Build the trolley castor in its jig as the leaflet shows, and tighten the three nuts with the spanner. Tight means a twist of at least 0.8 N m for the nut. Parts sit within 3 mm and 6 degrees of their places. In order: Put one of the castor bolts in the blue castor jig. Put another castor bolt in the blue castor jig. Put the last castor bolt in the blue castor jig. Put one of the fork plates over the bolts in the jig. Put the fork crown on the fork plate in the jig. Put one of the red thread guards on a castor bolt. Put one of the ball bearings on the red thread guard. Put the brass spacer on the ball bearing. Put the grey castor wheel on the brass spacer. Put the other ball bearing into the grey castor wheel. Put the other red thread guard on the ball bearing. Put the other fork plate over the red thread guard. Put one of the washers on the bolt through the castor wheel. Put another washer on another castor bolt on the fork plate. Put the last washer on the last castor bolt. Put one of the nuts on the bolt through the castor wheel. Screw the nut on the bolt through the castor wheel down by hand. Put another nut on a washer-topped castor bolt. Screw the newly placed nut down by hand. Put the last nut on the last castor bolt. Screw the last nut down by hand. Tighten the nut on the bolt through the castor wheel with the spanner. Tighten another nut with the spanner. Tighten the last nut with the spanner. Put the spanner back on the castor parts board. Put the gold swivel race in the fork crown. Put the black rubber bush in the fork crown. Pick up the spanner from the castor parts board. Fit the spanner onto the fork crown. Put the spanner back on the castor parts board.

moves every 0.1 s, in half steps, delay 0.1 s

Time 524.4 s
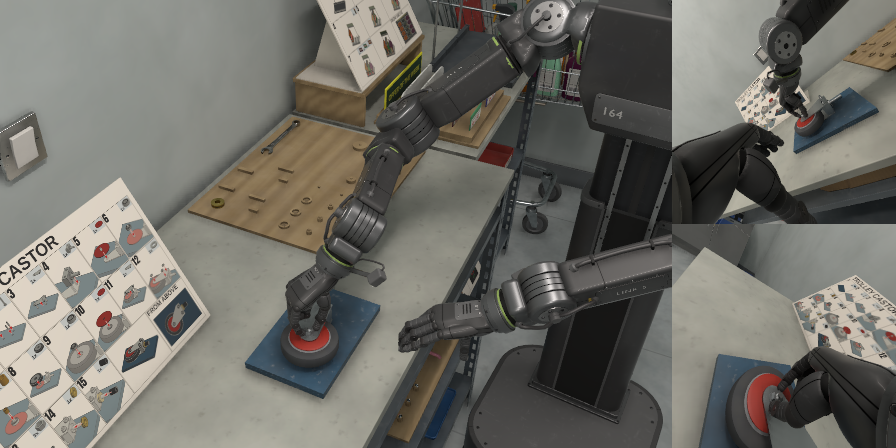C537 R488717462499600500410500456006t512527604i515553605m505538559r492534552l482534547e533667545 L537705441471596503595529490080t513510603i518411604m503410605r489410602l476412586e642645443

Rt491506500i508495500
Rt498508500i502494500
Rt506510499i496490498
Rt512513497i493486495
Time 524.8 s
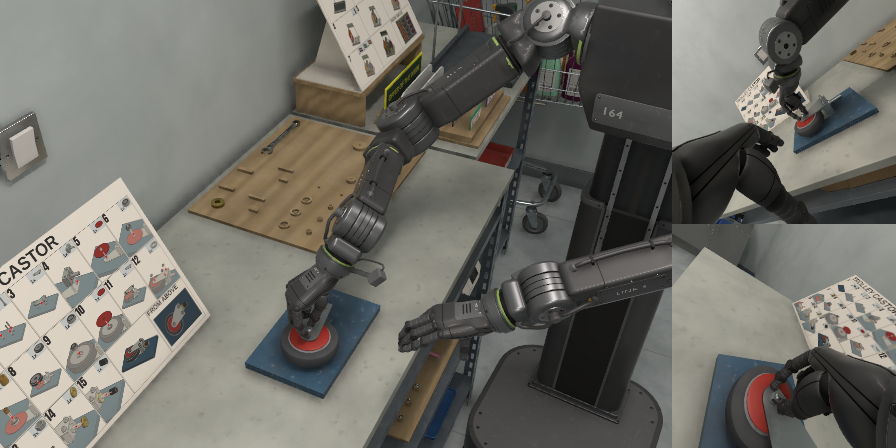C537 R488717462499600500410500456000t503533604i523547605m505538559r492534552l482534547e533667545 L537705441471596503595529490080t513510603i518411604m503410605r489410602l476412586e642645443

Rt514508498i495490496
Rt514509498i497491497
Ri498491496
Rt512513496i498489495
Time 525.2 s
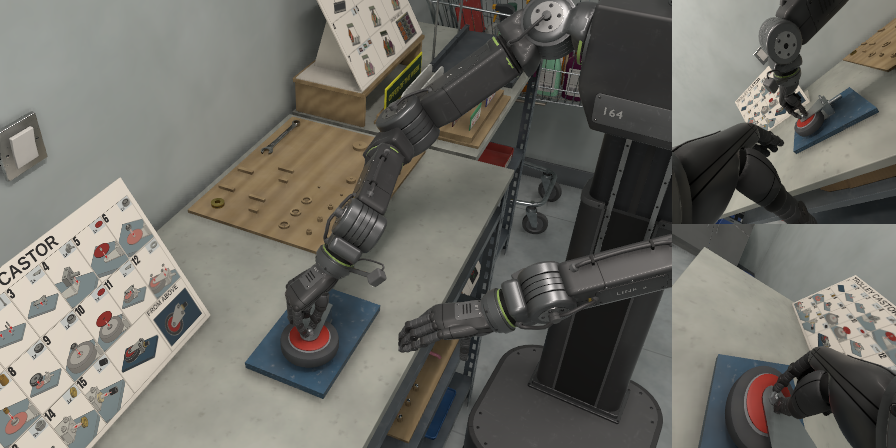C537 R488717462499600500410500456000t508531605i519548606m505538559r492534552l482534547e533667545 L537705441471596503595529490080t513510603i518411604m503410605r489410602l476412586e642645443

Rt510515494i498487494
Rt509516493i499486494
Rt509517493i499485494
Rt508518492i499484493
Ri500484493
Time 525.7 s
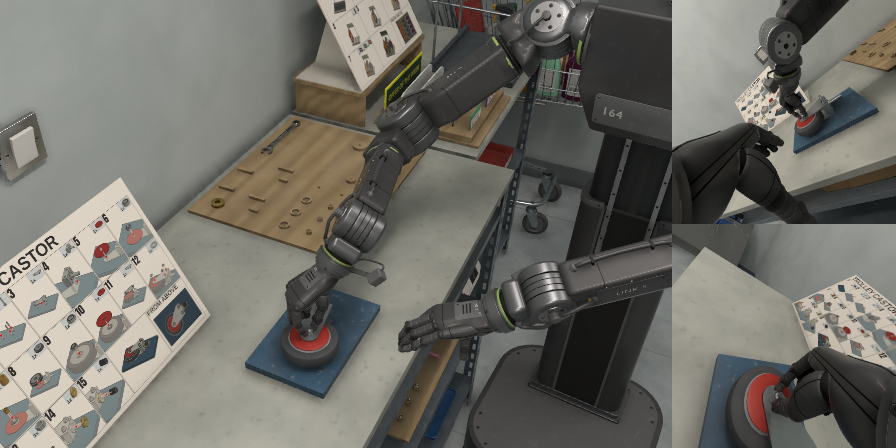C537 R488717462499600500410500456001t510530605i516549605m505538559r492534552l482534547e533667545 L537705441471596503595529490080t513510603i518411604m503410605r489410602l476412586e642645443

Rt504502499i500500499
R504498502500500500500t504499500i500503500
Rt504498500i499504500
Rt501499500i501503500
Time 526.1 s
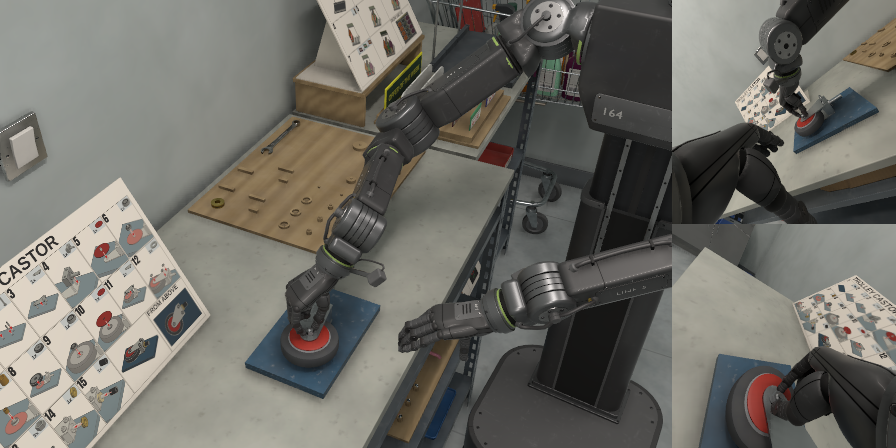C537 R488717462500600500410500456004t511528605i513552605m505538559r492534552l482534547e533667545 L537705441471596503595529490080t513510603i518411604m503410605r489410602l476412586e642645443

Rt496501499i505500499
Rt492504500i509497500
Rt491506500i509495500
Rt495507500i504494500
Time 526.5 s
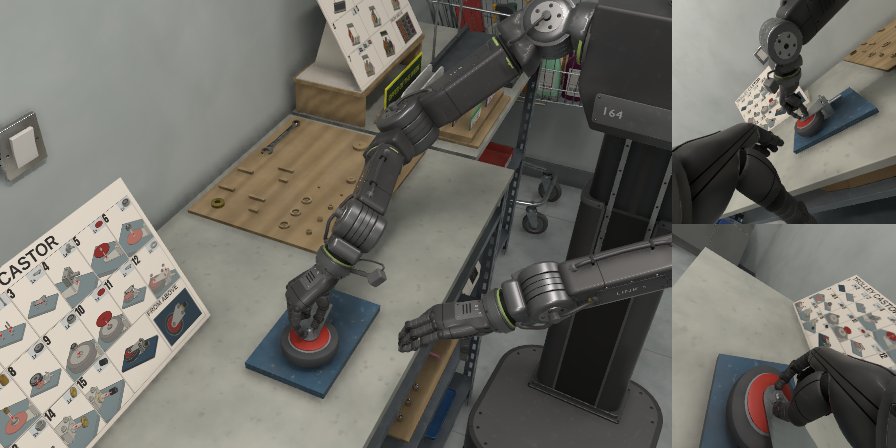C537 R488717462500600500410500456003t506529605i520552605m505538559r492534552l482534547e533667545 L537705441471596503595529490080t513510603i518411604m503410605r489410602l476412586e642645443

Rt503509499i498492498
Rt511512497i495488496
Rt514514496i495486495
Rt515509498i496490497
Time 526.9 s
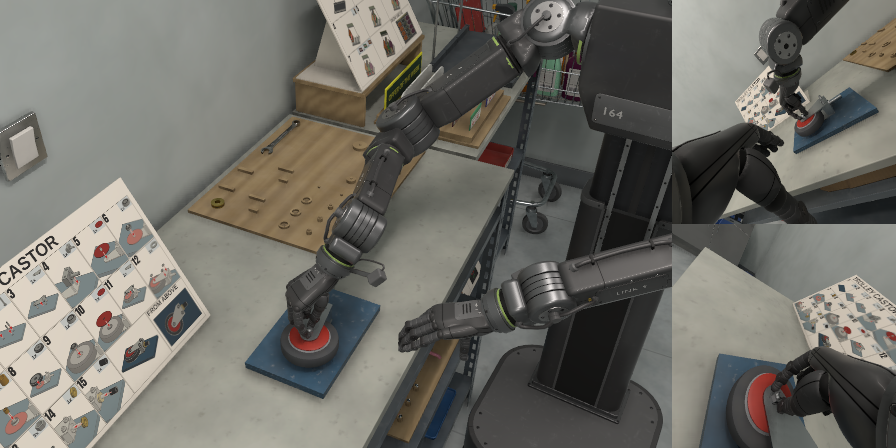C537 R488717462500600500410500456000t504533604i521547605m505538559r492534552l482534547e533667545 L537705441471596503595529490080t513510603i518411604m503410605r489410602l476412586e642645443

Rt514510497i495489495
Rt512512496i495488494
Rt510514495
Rt509516494
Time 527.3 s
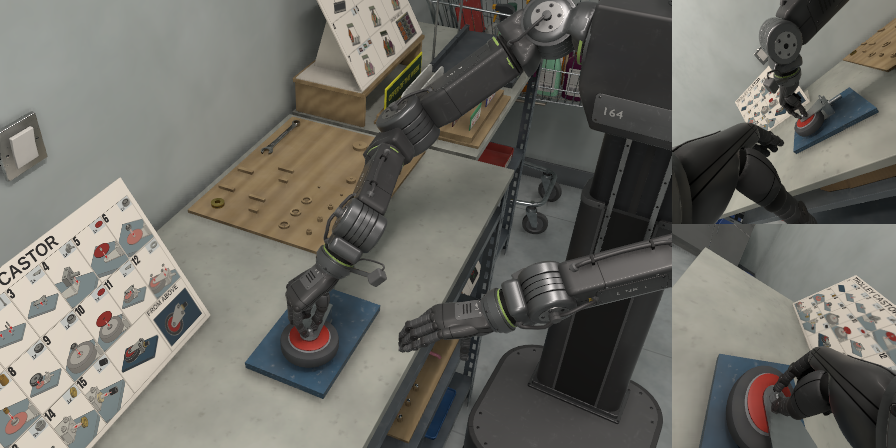C537 R488717462500600500410500456000t509530605i517549605m505538559r492534552l482534547e533667545 L537705441471596503595529490080t513510603i518411604m503410605r489410602l476412586e642645443

Rt509518493i499486494
Rt509518492i499485493
Rt508519492
hold
Rt504500499i499501500
Rt504497499i499504500
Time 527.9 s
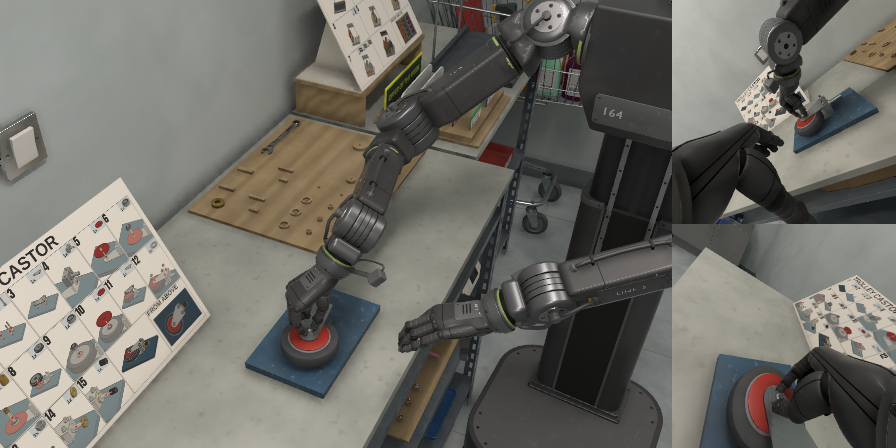C537 R488717462500600500410500456001t509530605i514549605m506538559r492534552l482534547e533667545 L537705441471596503595529490080t513510603i518411604m503410605r489410602l476412586e642645443

Ri499504500
Rt499499500i503502500
Rt493502500i507499500
Rt490505500i509495500
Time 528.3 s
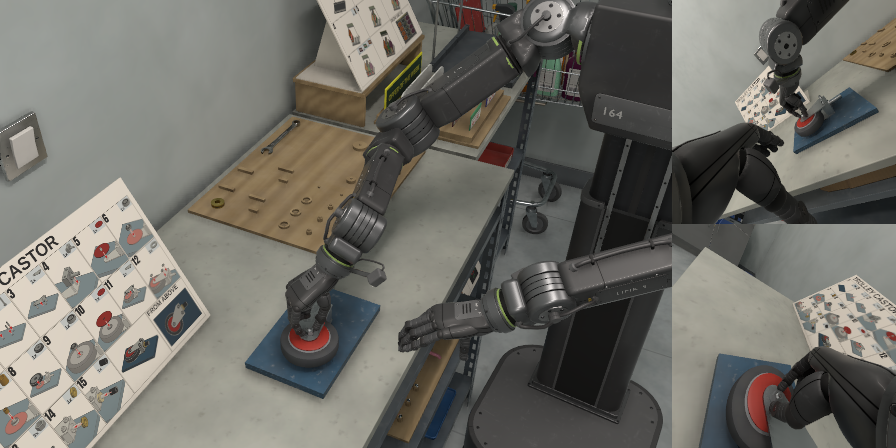C537 R488717462500600500410500456006t512527604i514553605m505538559r492534552l482534547e533667545 L537705441471596503595529490080t513510603i518411604m503410605r489410602l476412586e642645443

Rt493507500i507494500
Rt500508500i501493499
Rt508511499i496489497
Rt513514497i494486495
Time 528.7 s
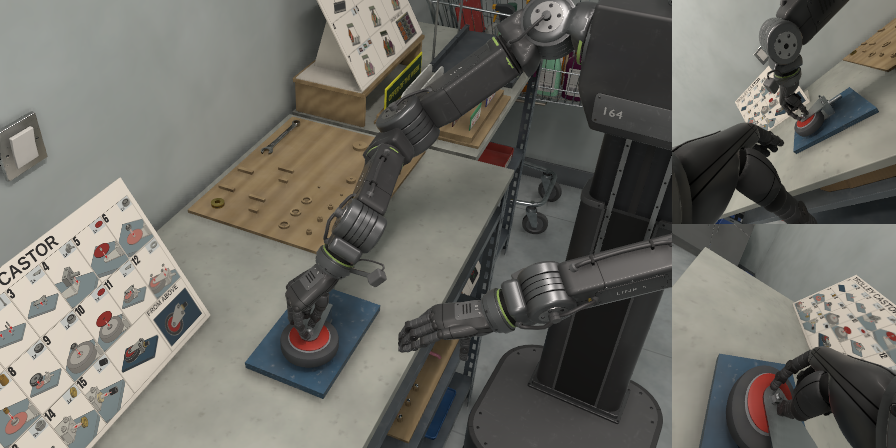C537 R488717462500600500410500456000t502532604i523547605m505538559r492534552l482534547e533667545 L537705441471596503595529490080t513510603i518411604m503410605r489410602l476412586e642645443

Rt515510498i495490496
R501498501
Rt511510496
Rt510511495i498492496
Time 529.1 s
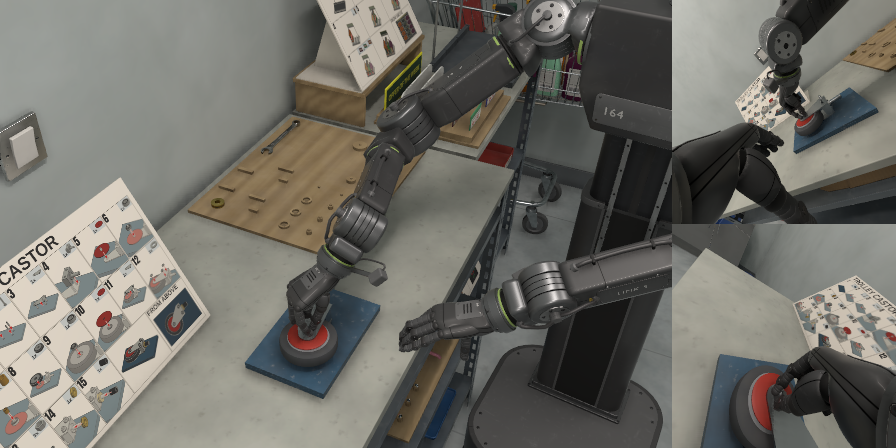C537 R488717462500600500410500456000t509533605i519543604m505538559r492534552l481534547e533667545 L537705441471596503595530490080t513510603i518411604m503410605r489410602l476412586e642645443

Rt505510495
Rt503511495i499494497
Rt502511494i499493496
Rt500512494
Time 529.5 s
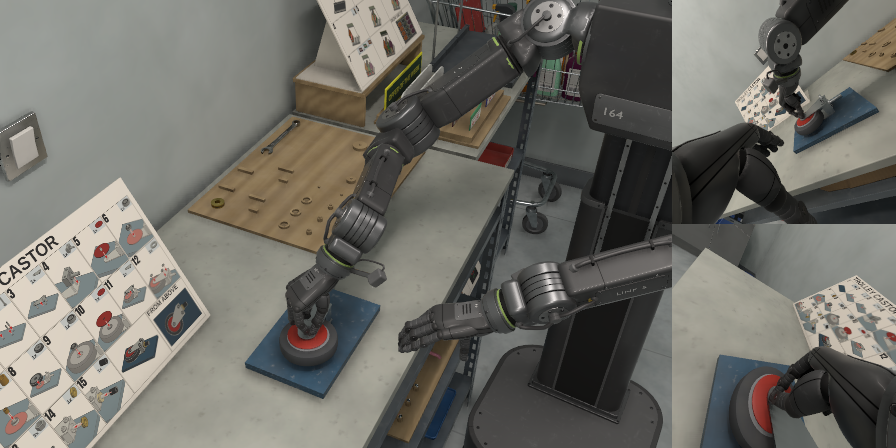C537 R488717462500600500410500456000t518536604i517541603m505538559r492534552l482534547e533667545 L537705441471596503595529490080t513510603i518411604m503410605r489410602l476412586e642645443

hold
Rt495494501i497507502
Rt495491501i496510501
Rt496492501i497510501
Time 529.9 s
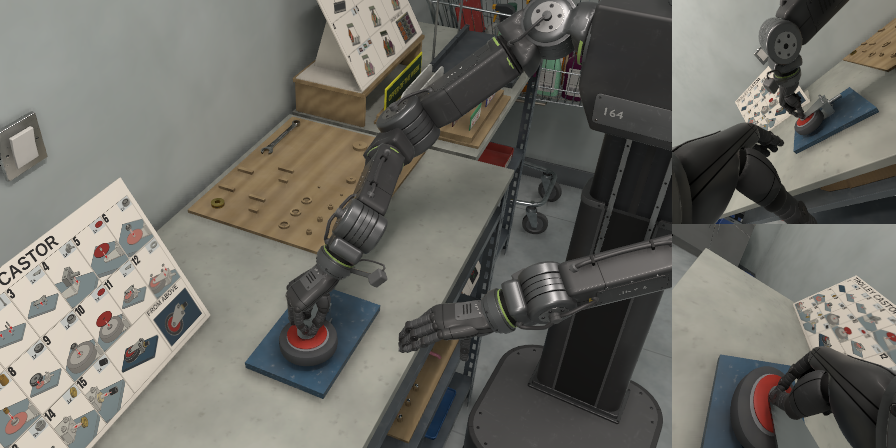C537 R488717462500600500410500456000t517535603i516544603m505538559r492534552l482534547e534667545 L537705441471596503595529490080t513510603i518411604m503410605r489410602l476412586e642645443

Rt496494500i500508501
Rt492498500i504505501
Rt489503500i507501501
Rt490506500i508497501
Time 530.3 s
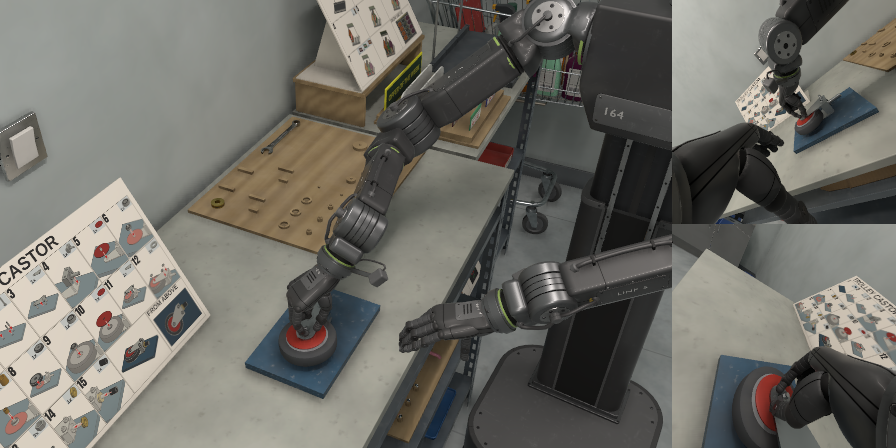C537 R488717462500600500410500456004t511528604i516551604m505538559r492534552l482534547e533667545 L537705441471596503595530490080t513510603i518411604m503410605r489410602l476412586e642645443

Rt497507500i504494500
Rt506509499i498491498
Rt512512498i494487496
Rt513513497i494486495
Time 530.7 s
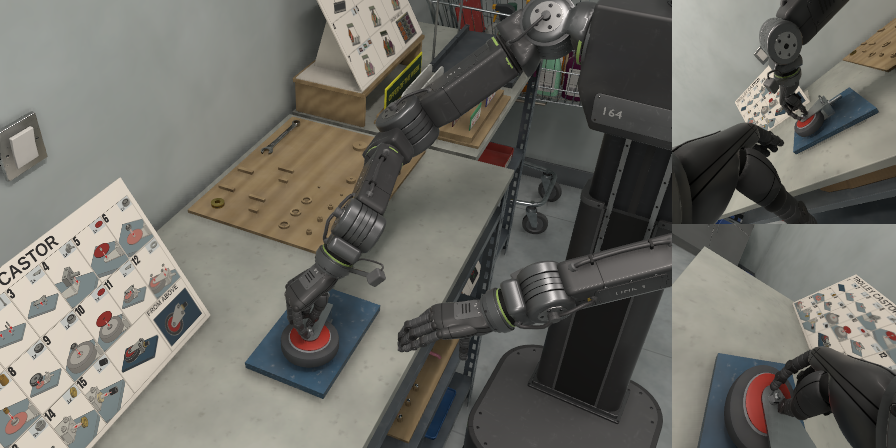C537 R488717463500600500410500456000t503534604i523547605m505538559r492534552l482534547e533667545 L537705441471596503595529489080t513510603i518411604m503410605r489410602l476412586e642645443

Rt513507498i495490496
Rt511505499
Rt511503499
Rt512504498
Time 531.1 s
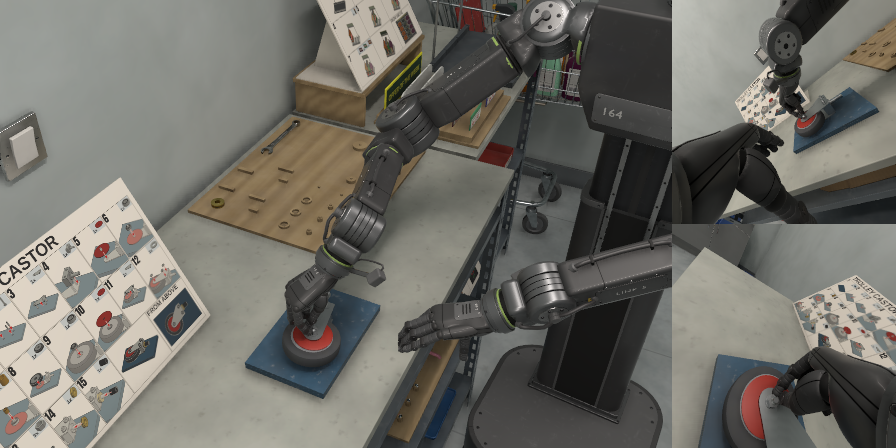C537 R488717462500600500410500456000t506542602i517542604m505538558r492534552l481534547e533667545 L537705441471596503595529490080t513510603i518411604m503410605r489410602l476412586e642645443

Rt512505497i499493496
Rt512506497i499492496
Ri499492496
Rt507503498i500491496
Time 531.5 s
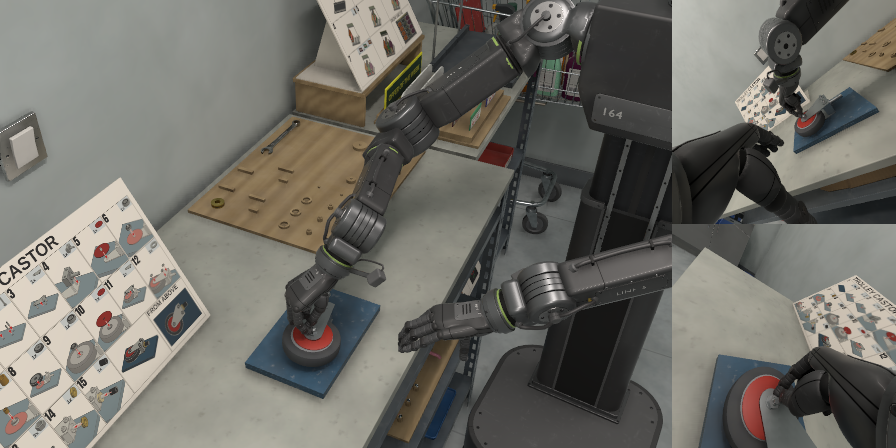C537 R488717462500600500410500456000t510544600i516543603m505538559r492534552l482534547e533667545 L537705441471596503595529490080t513510603i518411604m503410605r489410602l476412586e642645443

hold
Rt504486504i498508501
Rt503484504i498512501
Rt502484504i499511502
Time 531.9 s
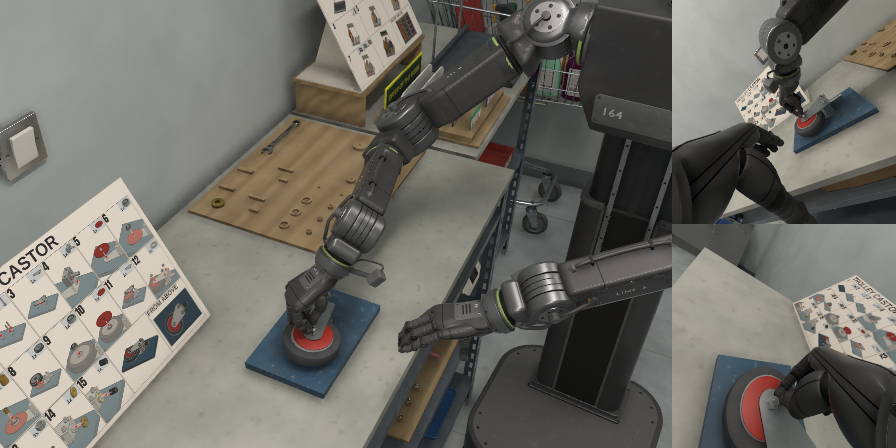C537 R488717462500600500410500456000t509542600i515543603m505538559r492534552l482534547e533667545 L537705441471596503595529490080t513510603i518411604m503410605r489410602l476412586e642645443

Rt499489504i503505501
Rt494492503i508499500
Rt491495503i509495500
Rt495499502i506494500
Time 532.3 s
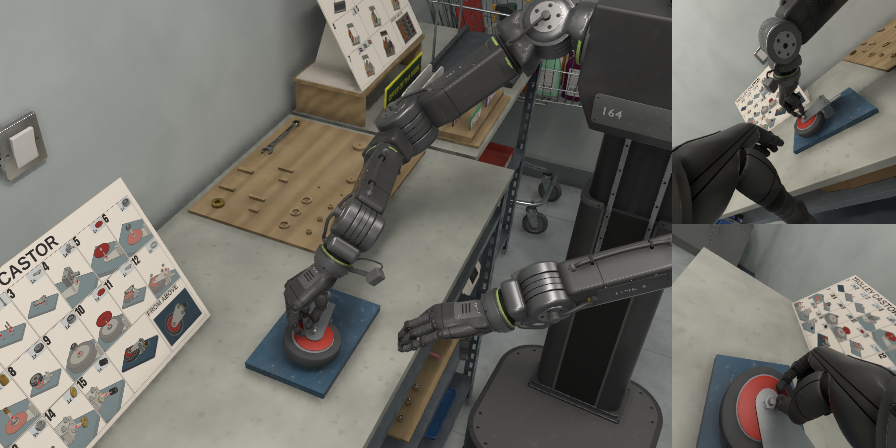C537 R487717462500600500410500456000t507535602i517553605m505538559r492534552l482534547e533667545 L537705441471596503595529489080t513510603i518411604m503410605r489410602l476412586e642645443

Rt503506500i500492499
Rt510511498i495488496
Rt513513497i494486494
Rt514509498i495490496
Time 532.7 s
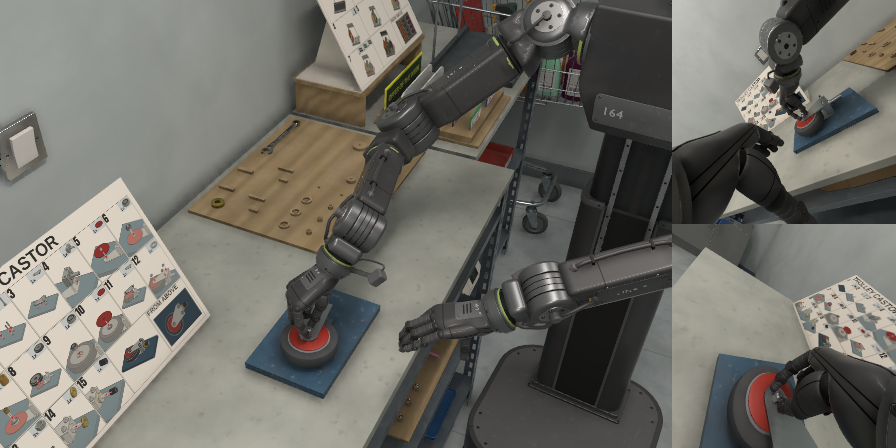C537 R488717462500600500410500456000t504533604i522546605m505538559r492534552l482534547e534667545 L537705441471596503595529490080t513510603i518411604m503410605r489410602l476412586e642645443

hold
Rt510508497
Rt506508497
Rt506509496i499496498
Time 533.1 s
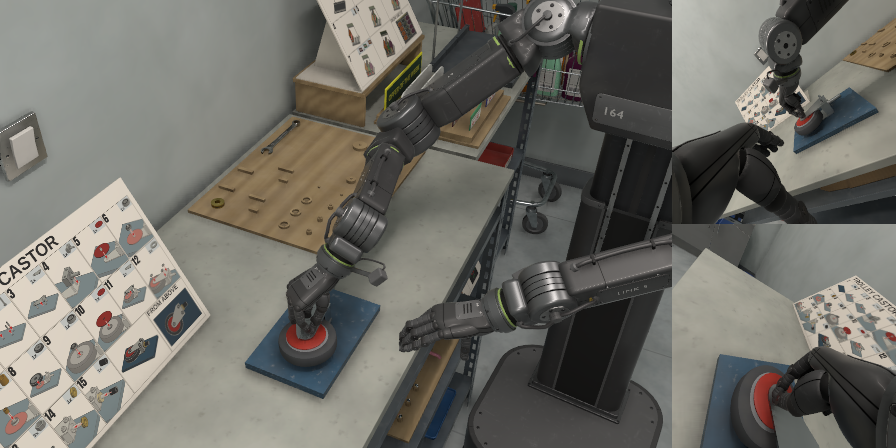C537 R488717462500600500410500456000t513537604i518540602m505538559r492534552l482534547e533667545 L537705441471596503595529490080t513510603i518411604m503410605r489410602l476412586e642645443

Rt506510495i499494497
Ri499494496
Rt505510495i499493496
hold
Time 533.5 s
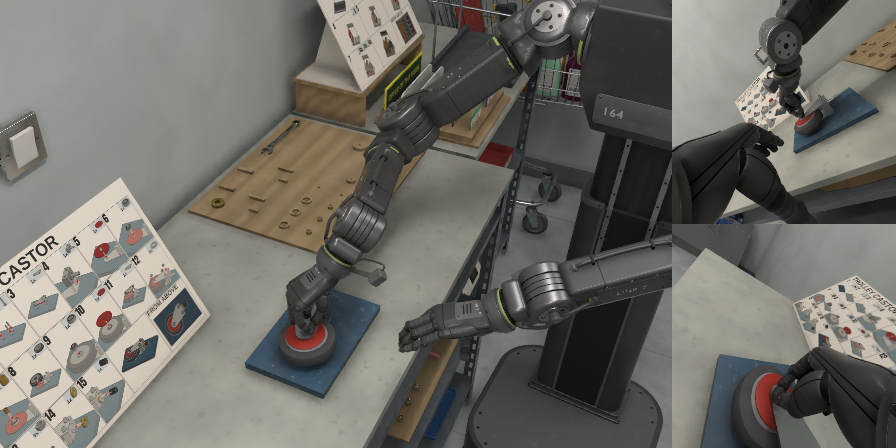C537 R488717462500600500410500456000t513538603i517540602m505538559r492534552l482534547e533667545 L537705441471596503595529490080t513510603i518411604m503410605r489410602l476412586e642645443

Rt502506497i499496498
Rt502497500i498505501
Rt502488502i497514503
Rt503488503i497515504
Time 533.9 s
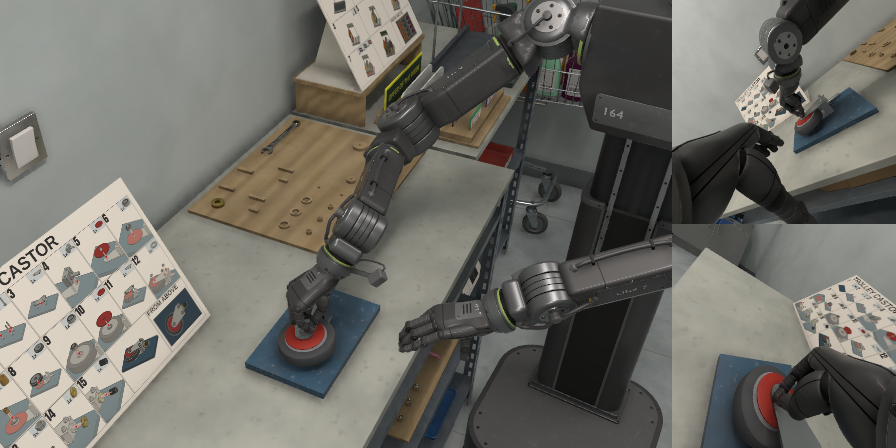C537 R488717462500600500410500456000t510539601i515539601m505538559r492534552l482534547e534668545 L537705441471596503595529490080t513510603i518411604m503410605r489410602l476412586e642645443

Ri498514504
Rt501496501
Rt499499500i500511503
Rt500499500i500501500
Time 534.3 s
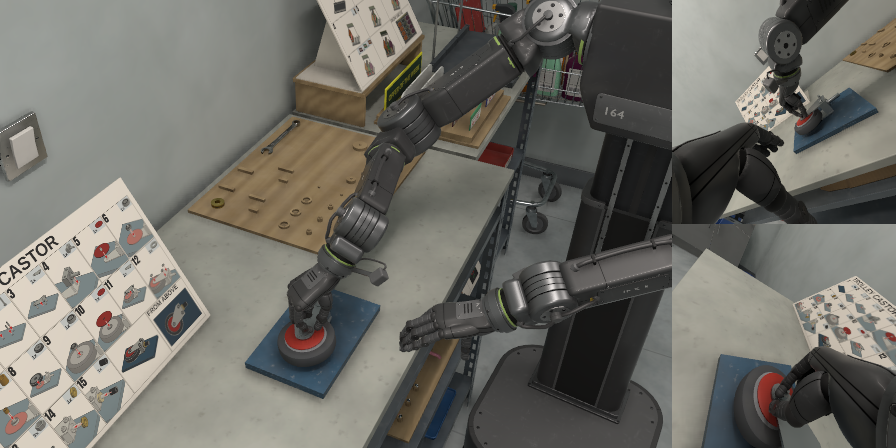C537 R489717462500600500410500456001t512527604i515543602m505538559r492534552l482534547e533667545 L538705441471596503595530490080t513510603i518411604m503410605r489410602l476412586e642645443

Ri499504502m500500501
Ri498509504m500499503r500499502l500500501
R500500503i498511504m500499503r500499503l501499503
Rt501497501i497517505
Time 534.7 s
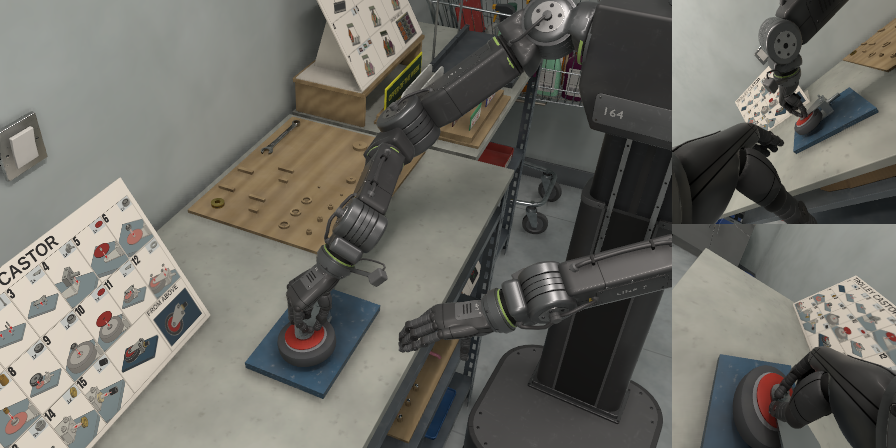C537 R488717462500600500410500456000t512527604i515541601m505537561r492534553l482534548e533667545 L537705441471596503595529490080t513510603i518411604m503410605r489410602l476412586e642645443

Rt500497500i496519504
Ri496521504
R499500501t500499500i496523504
Ri495524504
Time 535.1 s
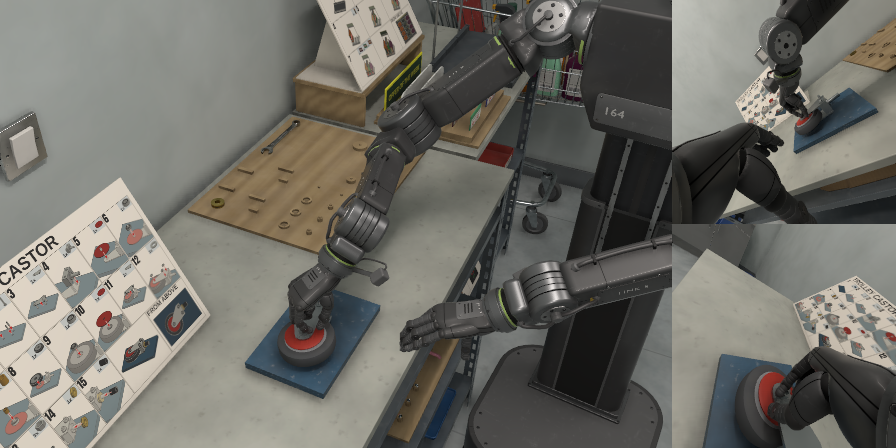C537 R489717462500600500410500456004t513524604i514544602m506537562r492533555l482533550e534668545 L538705441471596503595530490080t513510603i518411604m503410605r489410602l476412586e642645443

Ri495526504
Ri495527504
Ri495528503
Ri495529503
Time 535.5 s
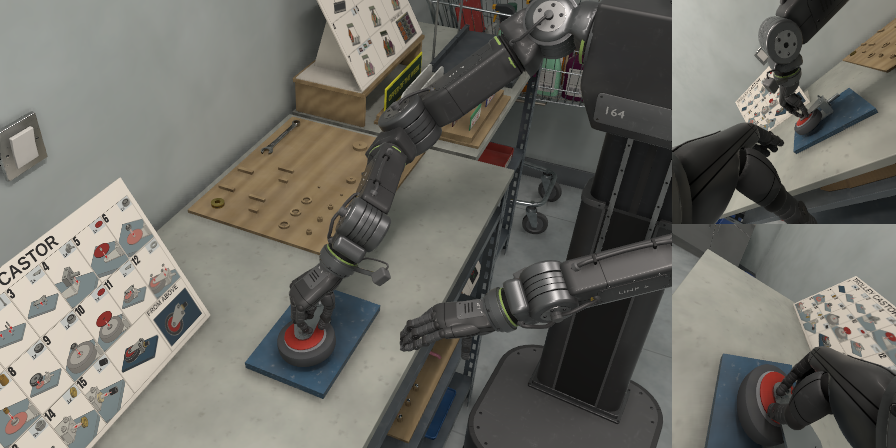C537 R490717462500600500410500456005t513524605i514547604m505537562r492533555l482533550e534668545 L538705441471596503595530490080t513510603i518411604m503410605r489410602l476412586e642645443

R491502502t500506500i498508503
R496502504i499502502
R498502504t500506500i500499501
Rt500506500i500499502
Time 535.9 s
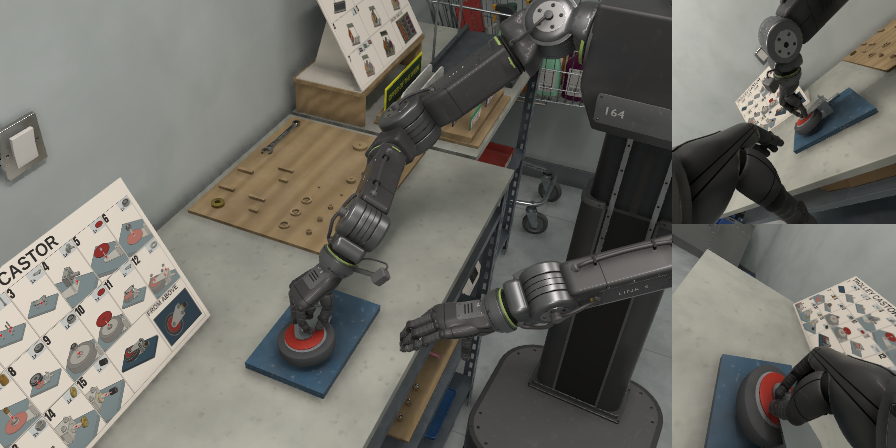C537 R489717462500600500410500456000t513529605i514544604m506537562r492533555l482533550e534668545 L537705441471596503595530490080t513510603i518411604m503410605r489410602l476412586e642646443

Rt500505500i500499501
Rt500506500i500499501
Rt500504499i500498500
R504500502t500511496i501491497m500500499r499501499l500500499
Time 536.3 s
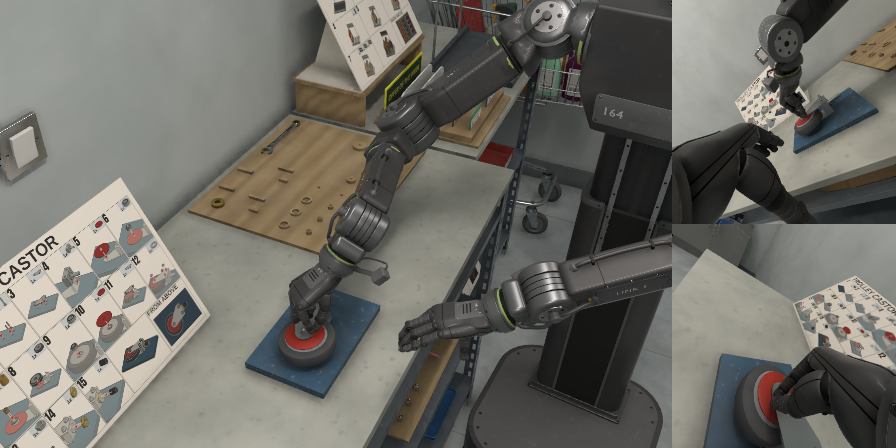C537 R489717462500600500410500456000t513533605i514543605m505537562r492533555l482533550e533668546 L537705441471596503595529490080t513510603i518411604m503410605r489410602l476412586e642645443

Rt501515495i502487495m500500497r500500497l500500498
Rt502518493i503485493
Rt501506498i500498499m500500497r500500497l501500498
Rt504517494i502488494m500500497l500500498
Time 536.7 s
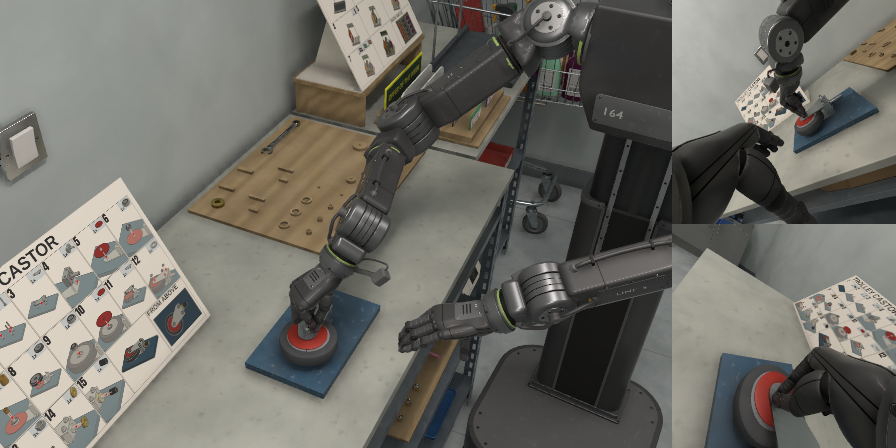C537 R489717463500600500410500456000t509536604i515537603m505537560r492533553l482533548e534668546 L537705441471596503595529490080t513510603i518411604m503410605r489410602l476412586e642645443

R503498500r500500498l500500498
R504500499t505512497i501492497m500500497r500500498l500500498
Rt506512496i501491496r500500498
R503502500t506511496i501493496m500500498r500501498l501501498
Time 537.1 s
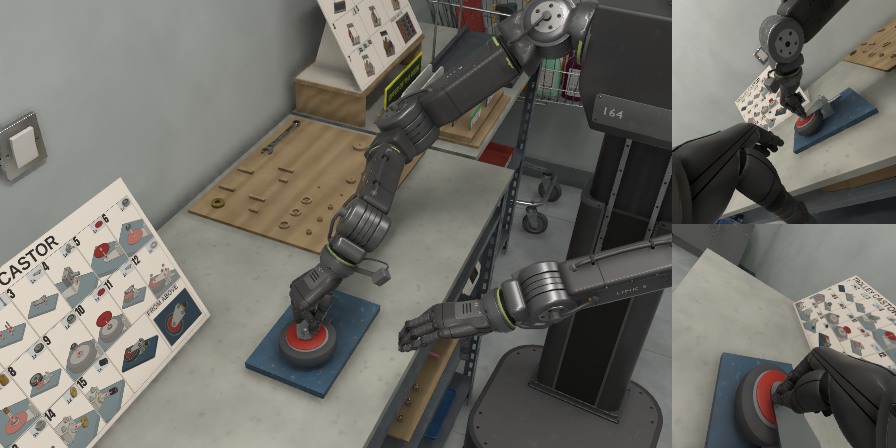C537 R490717463500600500410500456000t509542603i517532601m505537556r492534550l482533546e534668546 L537705441471596503595529490080t513510603i518411604m503410605r489410602l476412586e642645443

Rt505510496i501494497m500500498
Rm501500499l500501498
R500498503i501496498r499501499
Rm503498501r499501500
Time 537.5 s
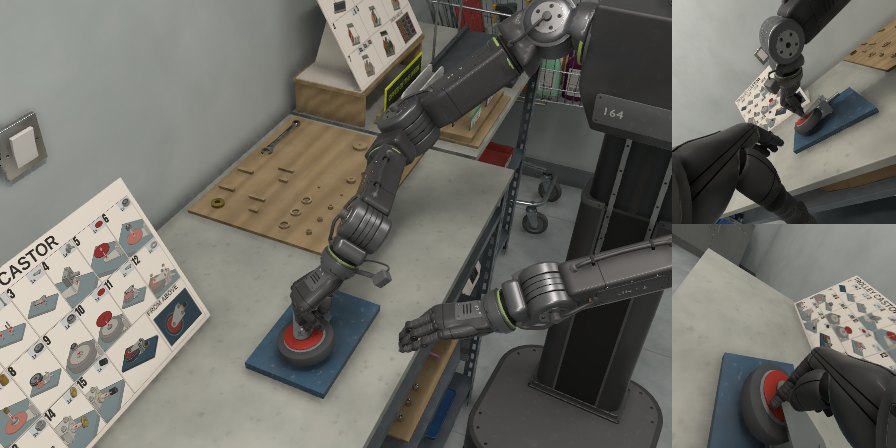C537 R490718462500600500410500456000t505549598i517527599m503540552r492535548l481535544e534668545 L537705441471596503595529490080t513510603i518411604m503410605r489410602l476412586e642645443

Rt511488507i497516507m504497504r500500501l501499501
Rt511502502i500502501r501499502
Rt507491504i499508503m502498506r501498504l501499503
Rt507482505i498516503m502498508r500498505l501499504
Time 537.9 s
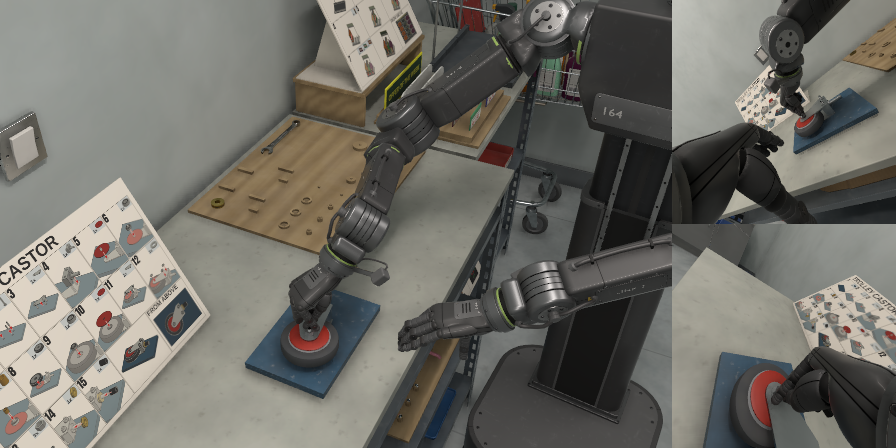C537 R489717463500600500410500456000t505547600i516533602m504539554r492535549l481534545e534668546 L537705441471596503595529489080t513510603i518411604m503410605r489410602l476412586e642645443

Rt505478504i497522504m501498507r500499505l501499504
Rt507479503i496524504l501499503
Rt507488501i497520503r500500502
Rt503494501i497517502l501500501
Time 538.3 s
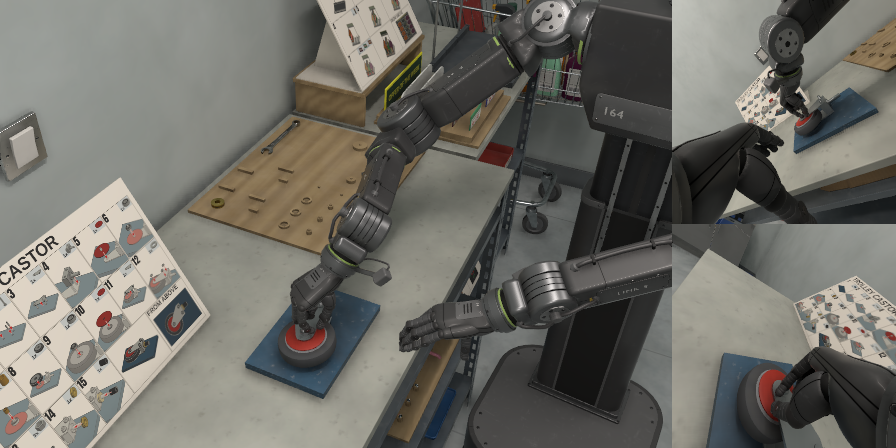C537 R490717462500600500410500456004t511525604i514546603m505537562r492534555l482533549e534668546 L537705441471596503595530490080t513510603i518411604m503410605r489410602l476412586e642645443

Rt501500500i497517502
Rt499501500i497518503
Rt499502500i497519503
Ri497520503
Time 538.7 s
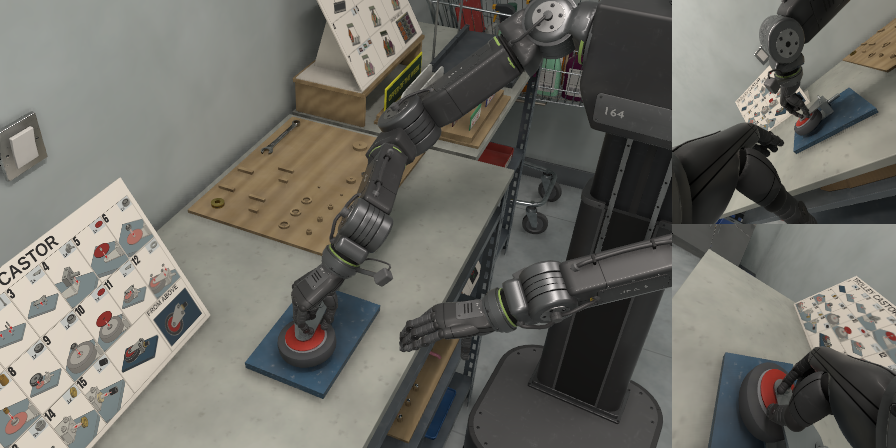C537 R490717462500600500410500456007t513523604i514549603m505537562r492534556l482533550e534668545 L538705441471596503595530490080t513510603i518411604m503410605r489410602l476412586e642645443

Ri497521503
Ri497522503
Ri496523503
Ri496524503
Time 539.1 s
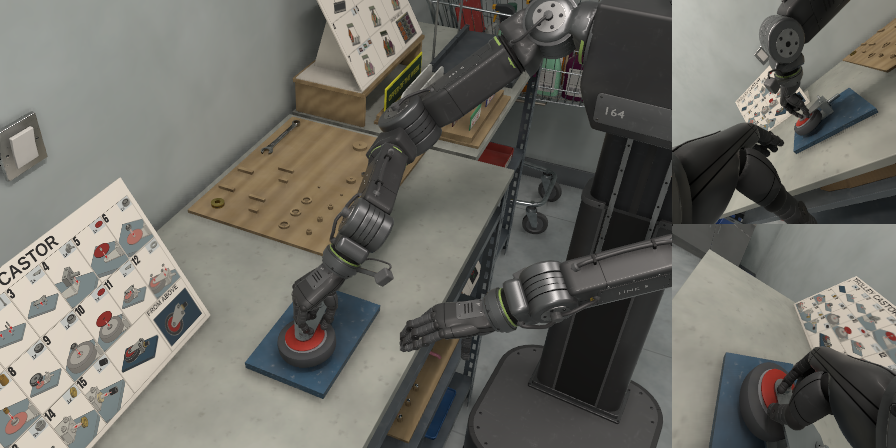C537 R491717462500600500410500456007t513524604i513550603m505537562r492534556l482533550e534668545 L538705441471596503595530490080t513510603i518411604m503410605r489410602l476412586e642645443

Ri496525503
Ri496525502
Ri496526502
hold
Ri496521500
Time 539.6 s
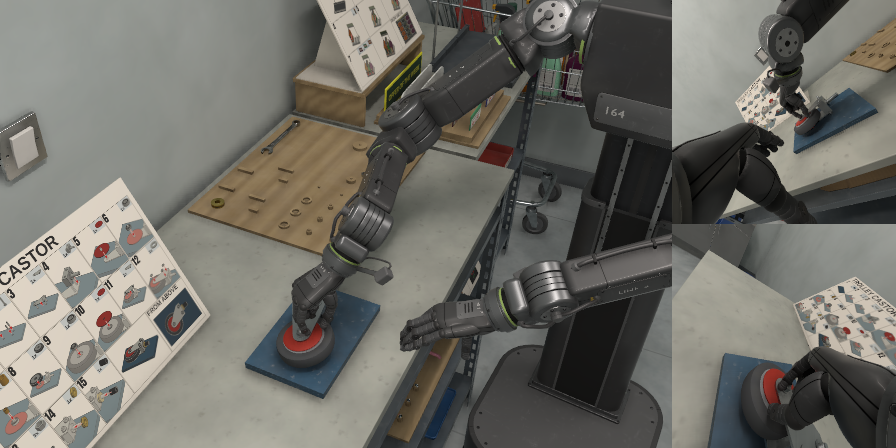C537 R490716462499600500410499456010t513524604i513556606m506537562r492534556l482533550e534668545 L538705441471596503595530489080t513510603i518411604m503410605r489410602l476412586e642645443

Ri496519499
hold
Ri495517499
hold
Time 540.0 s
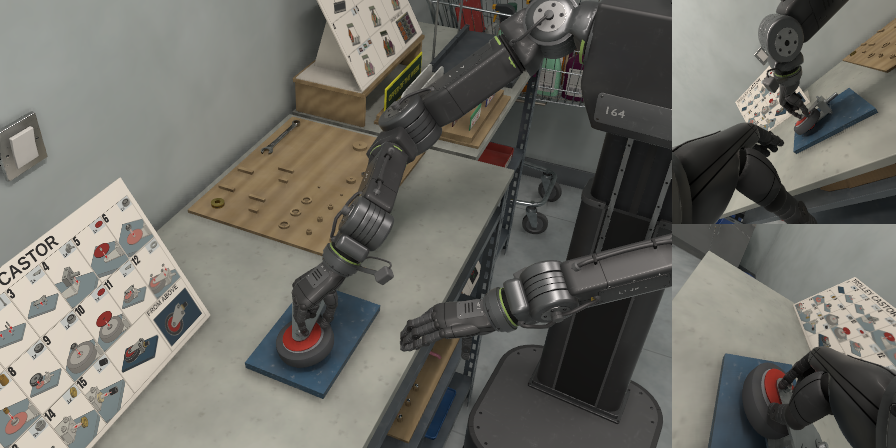C537 R491716462499600500410499456010t513524604i513558606m506537562r492534556l482533550e534668545 L538705441471596503595530490080t513510603i518411604m503410605r489410602l476412586e642646443

Ri496516500
Ri496515500
Ri496514500
Ri496513500
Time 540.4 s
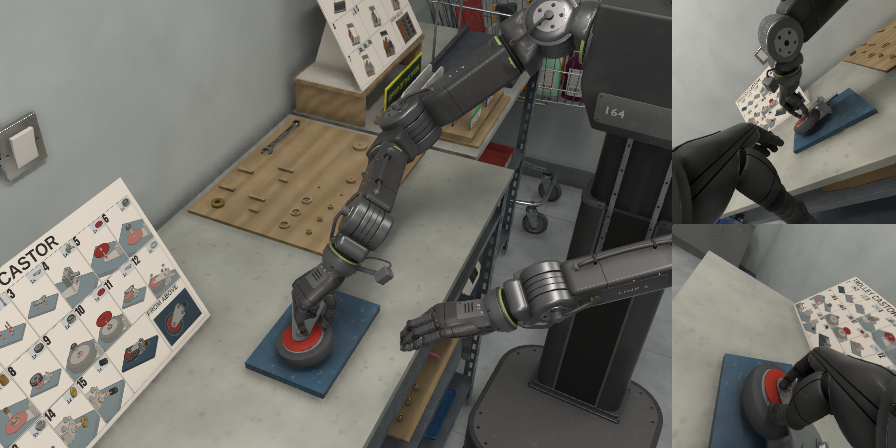C537 R491716462500600500410500456011t513524604i512559606m506536562r492534556l482533550e534668545 L538705441471596503595530490080t513510603i518411604m503410605r489410602l476412586e642646443

Ri497512500
Ri497511500
Ri497510500
Ri497509500
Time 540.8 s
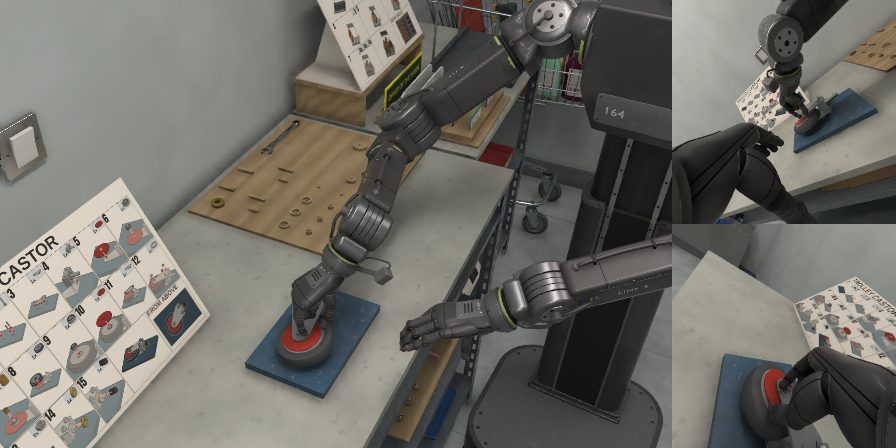C537 R490717462500600500410500455011t513524604i512559606m506537562r492534556l482533550e534668545 L538705441471596503595530490080t513510603i518411604m503410605r489410602l476412586e642645443

Ri497506500
Ri497502500m500500501
Ri500493500
Ri501489499
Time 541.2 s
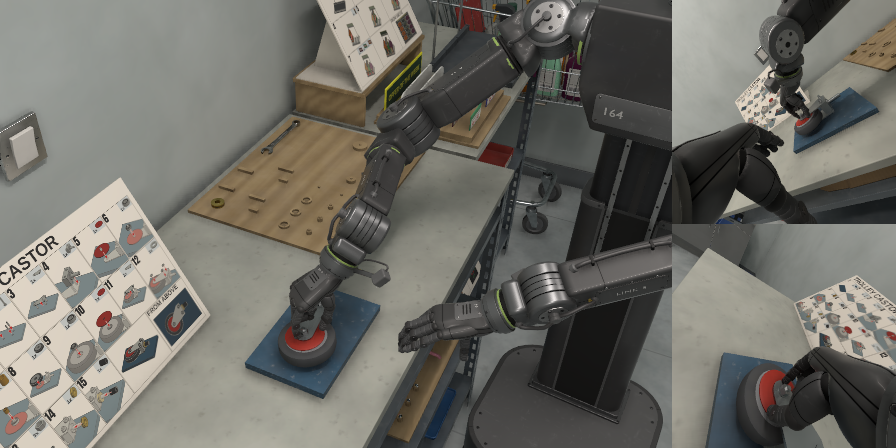C537 R489717462500600500410500456017t512522605i511567606m506536562r492534556l482533550e534668546 L537705441471596503595529490080t513510603i518411604m503410605r489410602l476412586e642645443

Ri501490499
Ri501492499
Rt501506499i502490498m500500499r500500499l500500499
Rt501510497i502486496m500500497r500500497l500500498
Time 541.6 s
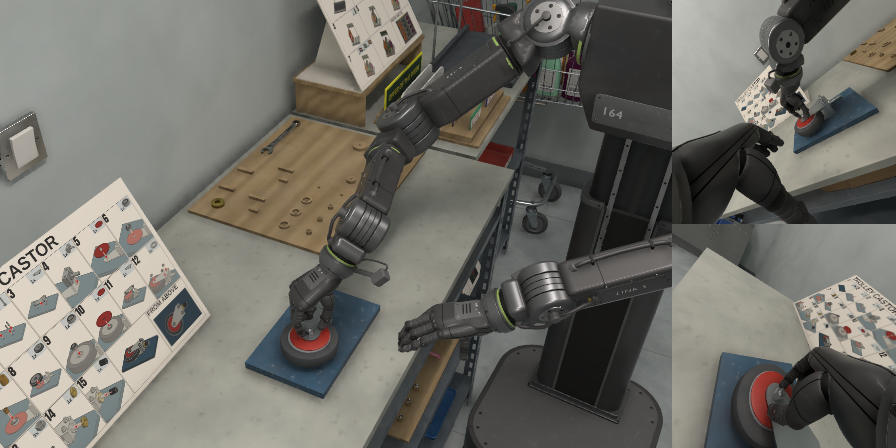C537 R489717463500600500410500456011t512524604i512558606m506537563r492534556l482533550e534668546 L537705441471596503595529490080t513510603i518411604m503410605r489410602l476412586e642645443

Rt501508498i502489497
Rt499495501i499502500m499500501r500500501l500500501
Rt499493502i499503501
Ri499503501
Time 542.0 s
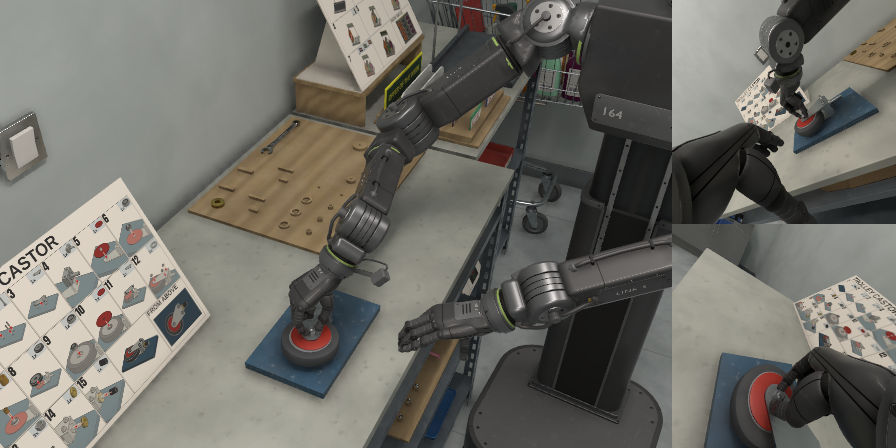C537 R489717462500600500410500456004t513528603i514553605m506537560r492534554l482533548e534668546 L537705441471596503595529490080t513510603i518411604m503410605r489410602l476412586e642645443

Rt500498500
hold
Rt500501500
Ri499498499
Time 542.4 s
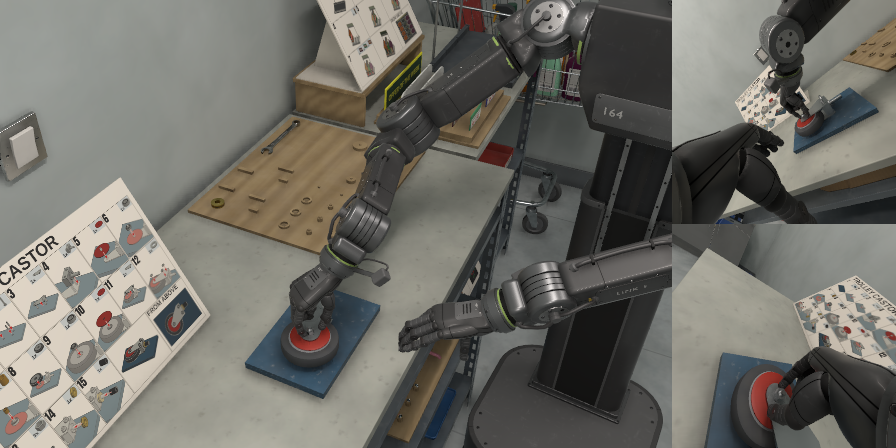C537 R489717463499600500410500456011t512523605i513557606m505537562r492534556l482533550e534668546 L537705441471596503595529490080t513510603i518411604m503410605r489410602l476412586e642645443

hold
Ri499497500
Ri499497500
hold
